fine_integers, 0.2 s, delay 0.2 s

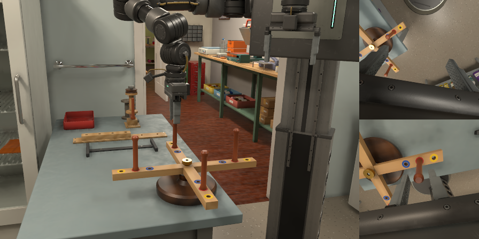R 364 -333 1008, 0 0 -100, -71 -70 0, 36. L 318 -1 1215, 0 0 -100, 0 100 0, 110. Base. Camera 1265 197 1300, -84 -48 -27, -50 87 1
36366,-33319,100782,-28960,12116,-28,3588,31761,-68,121523,20,-31414,-5,11000,0,0,0

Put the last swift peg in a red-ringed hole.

38508,-33875,109196,-28967,12134,-37,8001,31728,-40,121519,19,-31420,2,11000,5,-1,0
